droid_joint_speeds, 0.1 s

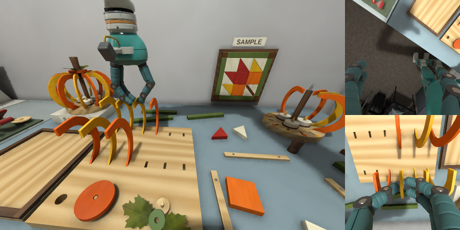R joints 103 42 -89 88 97 -78 6, 504 -76 125, 5 -3 -100, 50 87 0, 10, tips 0 -15 145, 12 13 146, -12 13 146. L joints 107 110 -71 124 -61 101 -49, 299 371 316, 0 0 -100, 0 -100 0, 126, tips 0 75 145, 12 -74 147, -12 -74 147. Torso joints 476. Base. Head -25 29. Camera 190 -39 236, 79 -37 -48, -43 -90 0

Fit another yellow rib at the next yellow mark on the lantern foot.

[0.00, 0.00, 0.00, 0.00, 0.00, 0.00, 0.00, 0.98, 0.000, 0.016, 0.000, 0.000, -0.014, 0.000, 0.000, -0.013, 0.000, 0.00, 0.00, 0.00, 0.00, 0.00, 0.00, 0.00, 0.00, 0.000, 0.000, 0.000, 0.000, 0.000, 0.000, 0.000, 0.000, 0.000, 0.000, 0.000, 0.000, 0.00, 0.00, 0.00]
